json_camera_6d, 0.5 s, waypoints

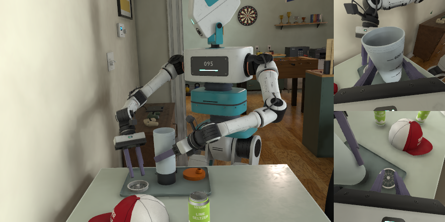R -120 256 1268, 25 91 -34, -93 13 -34, 34. L -10 186 1308, -66 41 63, 60 -21 77, 85. Base. Camera 603, -5 -97 -23
{"right": {"position": [-0.120, 0.256, 1.268], "rotation": [0.260, -0.400, -0.879, -0.932, 0.134, -0.337], "gripper": 0.034}, "left": {"position": [-0.010, 0.186, 1.308], "rotation": [-0.447, -0.889, 0.101, 0.600, -0.214, 0.770], "gripper": 0.085}, "base": [0.000, 0.000, 0.000]}

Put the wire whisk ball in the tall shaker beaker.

{"right": {"position": [-0.120, 0.264, 1.270], "rotation": [0.265, -0.390, -0.882, -0.932, 0.129, -0.338], "gripper": 0.034}, "left": {"position": [-0.010, 0.186, 1.309], "rotation": [-0.448, -0.888, 0.102, 0.601, -0.215, 0.770], "gripper": 0.072}, "base": [0.000, 0.000, 0.000]}
